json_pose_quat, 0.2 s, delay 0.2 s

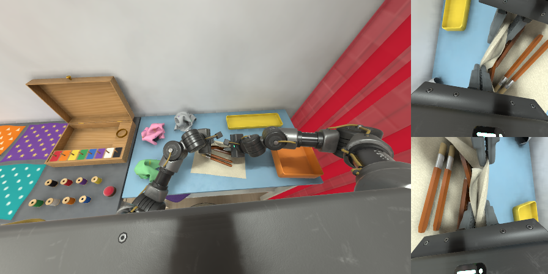R 476 -152 33, 48 36 -80, 86 -2 51, 22. L 490 -70 72, 45 -42 -79, -86 2 -50, 2. Base. Head -5 57. Camera 119 -6 687, 54 -5 -84, -9 -100 0
{"right": {"position": [0.476, -0.152, 0.033], "rotation": [0.058, 0.643, 0.697, 0.311], "gripper": 0.022}, "left": {"position": [0.490, -0.070, 0.072], "rotation": [0.034, -0.621, 0.713, -0.323], "gripper": 0.002}, "base": [0.000, 0.000, 0.000], "head": [-0.086, 0.995]}

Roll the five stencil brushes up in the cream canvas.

{"right": {"position": [0.475, -0.150, 0.030], "rotation": [0.054, 0.645, 0.697, 0.309], "gripper": 0.036}, "left": {"position": [0.490, -0.069, 0.072], "gripper": 0.003}, "head": [-0.083, 0.996]}
